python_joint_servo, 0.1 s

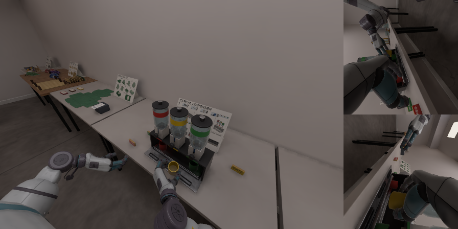R joints 40 18 -71 126 -33 -63 -12, 512 168 109, 88 -14 -45, 24 96 16, 49, tips 22 21 153, 30 91 154, 6 90 154. L joints -10 31 39 116 101 -66 -135, 464 497 86, 86 -1 -51, 2 100 0, 67, tips 22 -14 153, 30 -101 155, 5 -102 155. Torso joints 485. Base. Camera 195 35 688, 76 33 -56, 39 -92 0
right.servo_j([0.697, 0.316, -1.233, 2.193, -0.579, -1.098, -0.205])
right.gripper.move(0.049)
right.move_thumb(0.022, 0.021, 0.153)
right.move_index(0.030, 0.091, 0.154)
right.move_middle(0.006, 0.090, 0.154)
left.servo_j([-0.175, 0.543, 0.677, 2.028, 1.756, -1.146, -2.361])
left.gripper.move(0.067)
left.move_thumb(0.022, -0.014, 0.153)
left.move_index(0.030, -0.101, 0.155)
left.move_middle(0.005, -0.102, 0.155)
torso.move(0.485)
base.move(0.000, 0.000, 0.000)

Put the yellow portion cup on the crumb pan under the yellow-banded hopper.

right.servo_j([0.773, 0.177, -1.229, 2.073, -0.439, -1.232, -0.330])
right.gripper.move(0.035)
right.move_thumb(0.022, 0.035, 0.151)
right.move_index(0.030, 0.081, 0.153)
right.move_middle(0.006, 0.085, 0.153)
left.servo_j([-0.175, 0.543, 0.678, 2.028, 1.757, -1.147, -2.362])
left.move_thumb(0.022, -0.013, 0.153)
left.move_index(0.030, -0.102, 0.155)
